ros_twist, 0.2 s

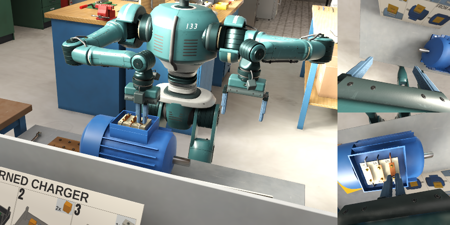R 422 -13 256, 0 0 -100, -7 100 0, 9. L 378 316 325, 0 -1 -100, 0 -100 1, 110. Base. Camera 1507 409 850, -86 -26 -44, -31 95 5

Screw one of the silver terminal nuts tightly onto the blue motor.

right_twist: {linear: {x: 0.000, y: 0.000, z: 0.000}, angular: {x: 0.02, y: -0.01, z: -2.18}}
right_gripper: {position: 0.000}
left_twist: {linear: {x: 0.000, y: 0.000, z: 0.000}, angular: {x: 0.00, y: 0.00, z: 0.00}}
left_gripper: {position: 0.110}
cmd_vel: {linear: {x: 0.000, y: 0.000}, angular: {z: 0.00}}
